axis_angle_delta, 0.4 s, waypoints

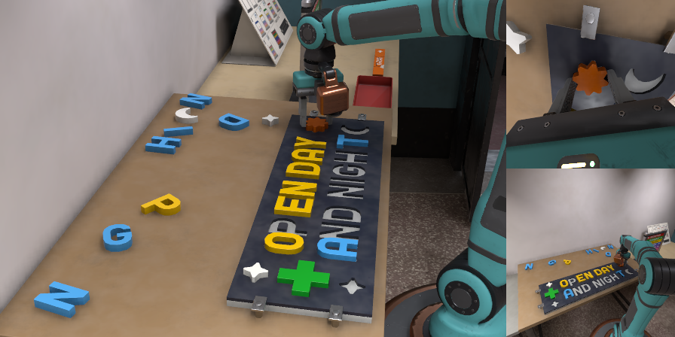R 427 -281 38, 0 0 -100, -95 -30 0, 54. Base. Camera 419 1253 718, 9 -88 -47, -99 -10 0

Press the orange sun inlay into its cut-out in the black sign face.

position: 0.1 0.0 -0.6; rotation: 0.26 0.81 -0.52 0.1; gripper: 4.5
